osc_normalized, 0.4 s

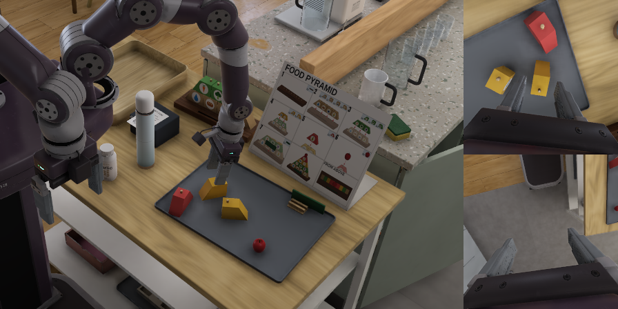R 342 -72 432, 0 0 -100, 0 100 0, 94. L 229 447 83, -9 -16 -98, -89 46 0, 52. Base. Camera 1056 -531 1284, -47 59 -66, 74 67 7

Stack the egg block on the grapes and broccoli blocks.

[0.000, 0.002, 0.000, 0.000, 0.000, 0.000, -1.00, -0.001, 0.005, -0.201, 0.008, -0.015, 0.013, -0.10, 0.000, 0.000, 0.000]
